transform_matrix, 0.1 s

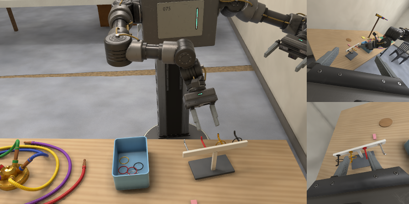R 663 5 172, 77 14 -62, 10 -99 -10, 54. L 534 298 327, 54 -80 -24, -80 -58 12, 110. Camera 1360 -221 786, -81 5 -58, 9 99 -5
right matrix: 0.632 0.099 0.768 0.663 -0.013 -0.990 0.139 0.005 0.775 -0.098 -0.625 0.172; gripper: 0.054
left matrix: 0.237 -0.804 0.545 0.534 -0.132 -0.582 -0.802 0.298 0.962 0.118 -0.244 0.327; gripper: 0.110

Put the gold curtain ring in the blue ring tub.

right matrix: 0.612 0.103 0.784 0.661 -0.068 -0.981 0.181 0.039 0.788 -0.164 -0.594 0.173
left matrix: 0.237 -0.805 0.545 0.533 -0.132 -0.582 -0.802 0.298 0.963 0.118 -0.244 0.327
